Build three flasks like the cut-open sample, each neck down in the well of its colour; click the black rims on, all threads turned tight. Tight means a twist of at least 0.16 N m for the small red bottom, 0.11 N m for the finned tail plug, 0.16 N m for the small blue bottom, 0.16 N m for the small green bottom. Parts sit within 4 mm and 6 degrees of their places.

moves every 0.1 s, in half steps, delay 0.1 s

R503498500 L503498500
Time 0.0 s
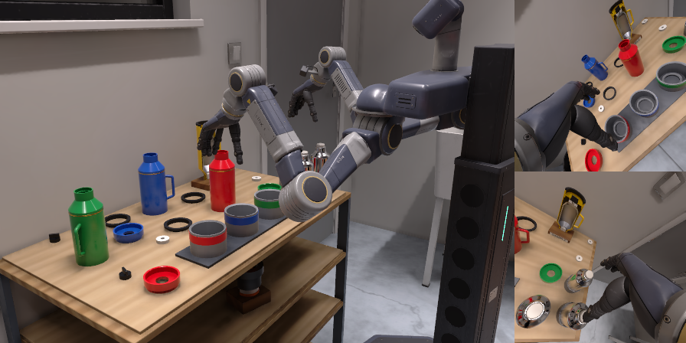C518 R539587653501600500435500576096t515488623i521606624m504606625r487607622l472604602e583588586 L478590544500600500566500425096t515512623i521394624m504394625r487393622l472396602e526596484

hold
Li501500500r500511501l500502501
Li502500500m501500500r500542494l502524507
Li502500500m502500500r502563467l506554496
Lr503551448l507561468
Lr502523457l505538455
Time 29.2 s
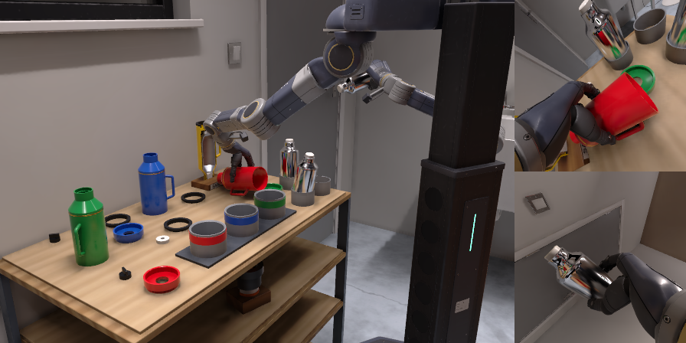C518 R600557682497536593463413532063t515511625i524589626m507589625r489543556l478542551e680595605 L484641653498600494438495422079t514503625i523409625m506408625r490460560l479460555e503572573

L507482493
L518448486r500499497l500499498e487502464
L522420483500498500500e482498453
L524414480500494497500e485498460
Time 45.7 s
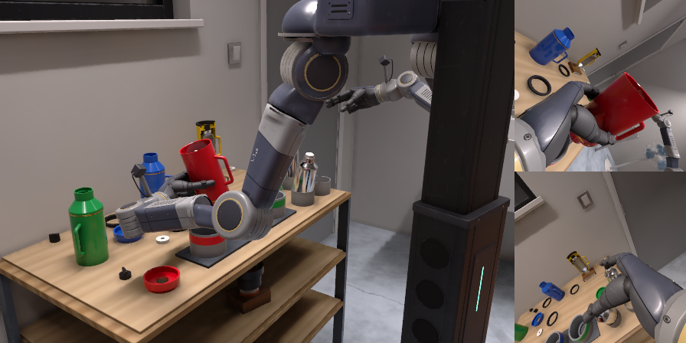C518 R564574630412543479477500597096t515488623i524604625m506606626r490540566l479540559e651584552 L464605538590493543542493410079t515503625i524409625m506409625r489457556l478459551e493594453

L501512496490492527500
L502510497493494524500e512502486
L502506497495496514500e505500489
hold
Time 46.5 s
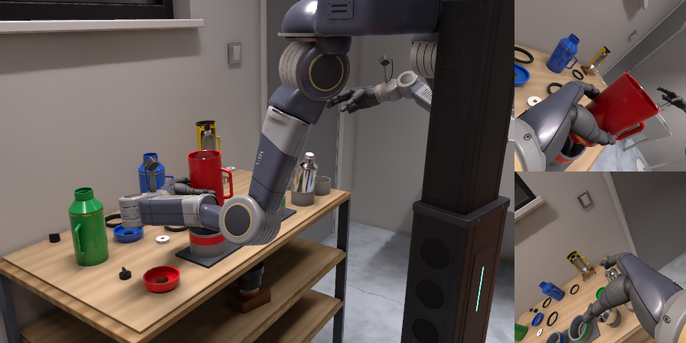C518 R564574630412543479477500597096t515488623i524604625m506606626r490540566l479540559e651584552 L463612537586516547549496413079t514503625i524409625m506409625r489457556l478459551e497595449

L500546497
L500546497
L501542498
L501532498
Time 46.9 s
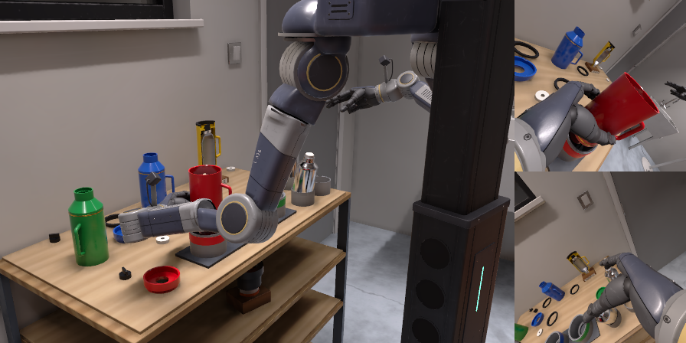C518 R564574630412543479477500597096t515488623i524604625m506606626r490540566l479540559e651584552 L463621537586519547549496413079t514503625i524409625m506409625r489457556l478459551e495594451

L501520498
L501516498
L501516498
L501516498
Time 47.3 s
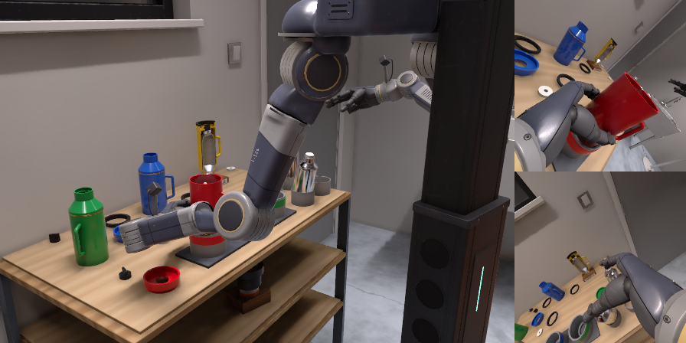C518 R564574630412543479477500597096t515488623i524604625m506606626r490540566l479540559e651584552 L463627537586519547549496413079t515503625i524409625m506409625r489457556l478459551e494594452

L501512498
L501506498
hold
hold
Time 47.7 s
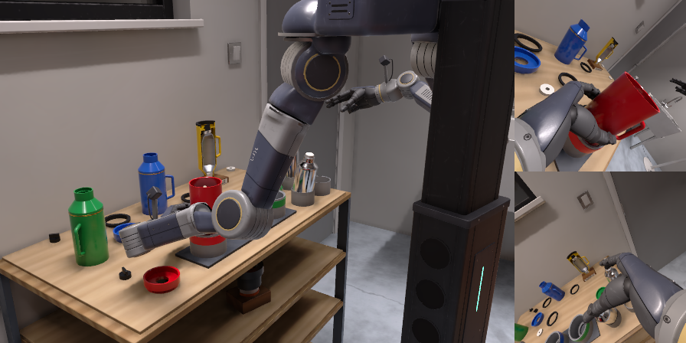C518 R564574630412543479477500597096t515488623i524604625m506606626r490540566l479540559e651584552 L463629537586519547549497413079t516503625i524409625m506409625r489457556l478459551e493594453

hold
L501498498500500500500
hold
hold
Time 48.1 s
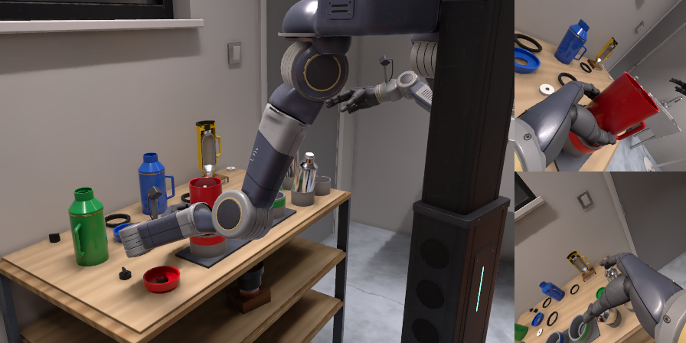C518 R564574630412543479477500597096t515488623i524604625m506606626r490540566l479540559e651584552 L463629536586519547549497413079t516503625i524409625m506409625r489457556l478459551e493594453

hold
L501498498
hold
hold
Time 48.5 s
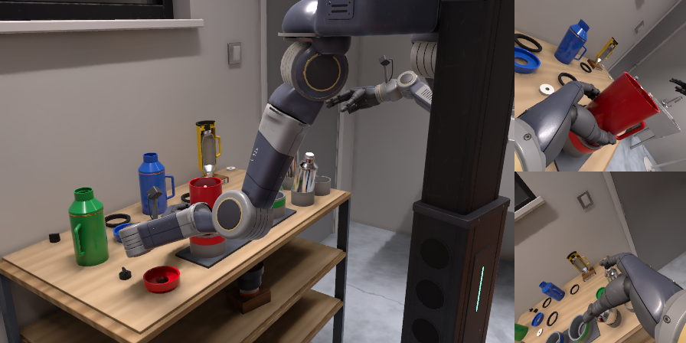C518 R564574630412543479477500597096t515488623i524604625m506606626r490540566l479540559e651584552 L463629536586519547549497413079t516503625i524409625m506409625r489457556l478459551e493594453

hold
Lt501468500i498517500m500515499
Lt500491501i499505500m500505500
Lt500501500i500499500m500499500
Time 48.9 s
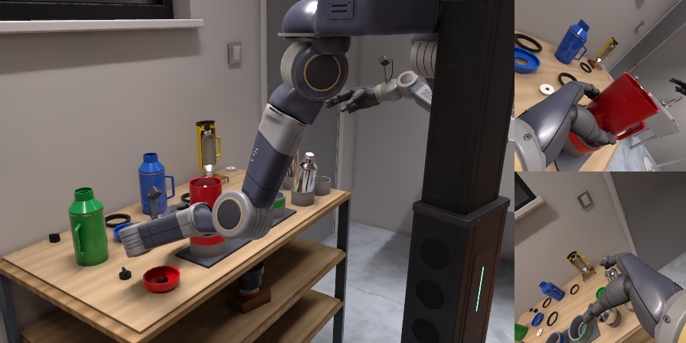C518 R564574630412543479477500597096t515488623i524604625m506606626r490540566l479540559e651584552 L463629537586519547549497413079t516503625i523409625m506409625r489457556l478459551e493594453

Lt500502500i501498500m500498500
Lt501502500i500496500m500496500
Lt501503500i500495500m500495500r500500501
Lt500506499i500491500m500487500r500501502l501501504
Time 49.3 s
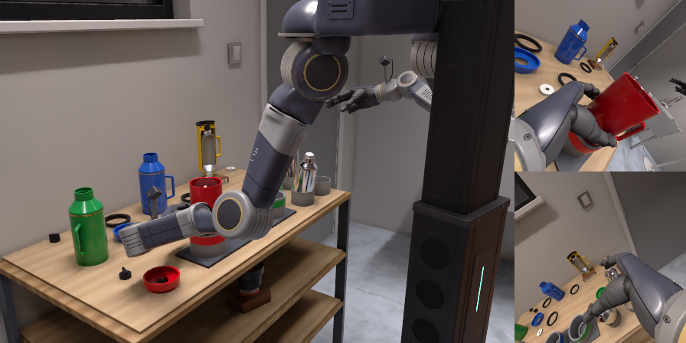C518 R564574630412543479477500597096t515488623i524604625m506606626r490540566l479540559e651584552 L463629537586519547549497413087t516507624i524406625m506405625r489457556l478459551e493594453

Li500491499m500489500r500502506l500501503
Li500493499r500501504l501502506
Lt500501500r501503504
Lr501502504l500500503
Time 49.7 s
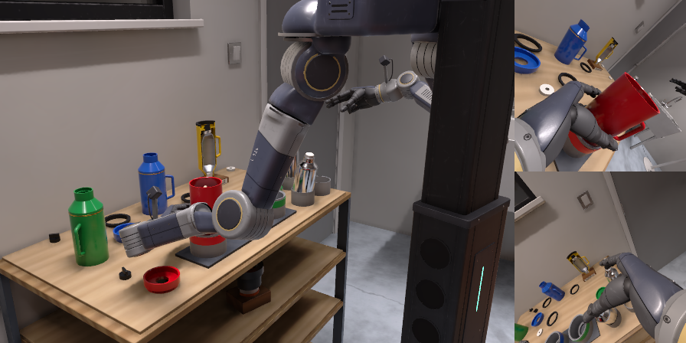C518 R564574630412543479477500597096t515488623i524604625m506606626r490540566l479540559e651584552 L463629537586519547549497413096t515512623i524397625m506394626r490459561l478460555e493594453

Ll500500502
Lr500500502
Lr499499502l501500501
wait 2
L495498494
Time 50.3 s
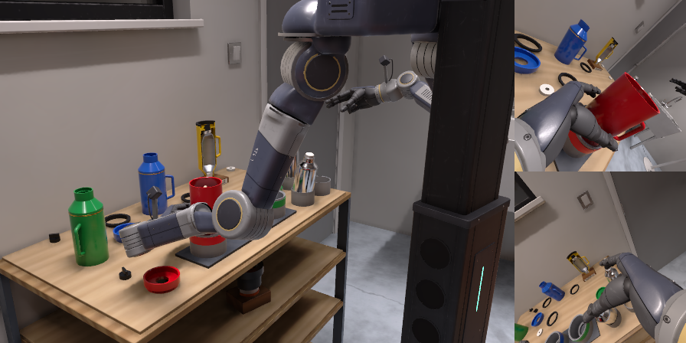C518 R564574630412543479477500597096t515488623i524604625m506606626r490540566l479540559e651584552 L463629537586519547549497413096t515512623i524394624m506394625r490460565l479461559e493594453

L466496478
L438494463
L424492456
L421486456497498500500
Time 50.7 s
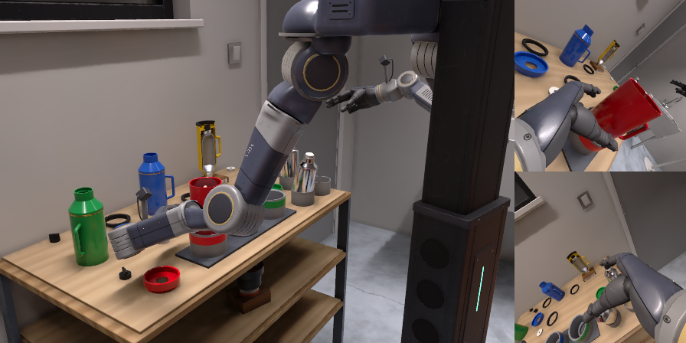C518 R564574630412543479477500597096t515488623i524604625m506606626r490540566l479540559e651584552 L455629532586519547549497413096t515512623i524394624m506394625r490460566l479460559e487591454

L423470463487492501500
L429454469478486499500
L434438475473480500500e493484451
L438426483473476500500e498484447
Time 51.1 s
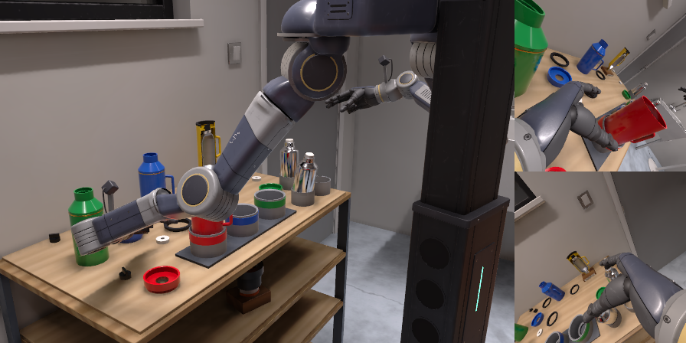C518 R564574630412543479477500597096t515488623i524604625m506606626r490540566l479540559e651584552 L438623524583523551554489416096t515512623i524394624m506394625r490460566l479460559e477583453

L444422489476474500500e497484456
L447422492476474500500
L451424492476474500500
L454428492477472501500
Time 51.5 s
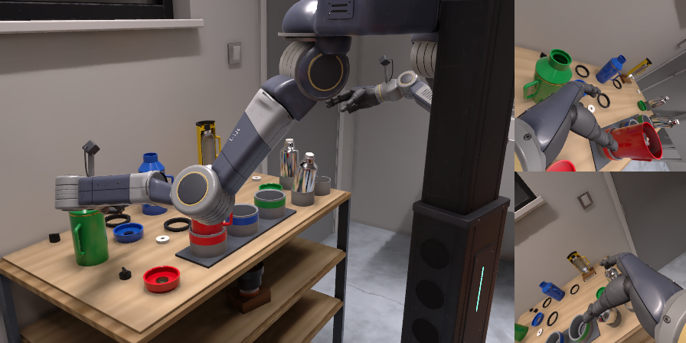C518 R564574630412543479477500597096t515488623i524604625m506606626r490540566l479540559e651584552 L424607522572535560569474432096t515512623i524394624m506394625r490460566l479460559e476579443

L458432490478472499500
L463438491481472499500e482468473
L471450492483474500500
L480466493486480500500
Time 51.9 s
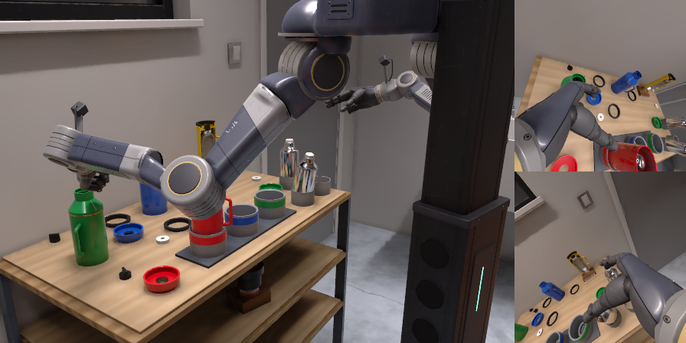C518 R564574630412543479477500597096t515488623i524604625m506606626r490540566l479540559e651584552 L413592521558546567581464454096t515512623i524394624m506394625r490460566l479460559e473573437

L491482496
hold
hold
B501499500
